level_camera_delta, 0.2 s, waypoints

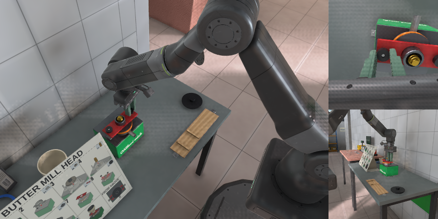R -104 723 573, 0 100 0, -45 0 -89, 23. Base. Camera 868, 2 78 62, 100 -3 0

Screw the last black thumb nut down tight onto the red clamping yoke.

R500500501500514500477 B500500500
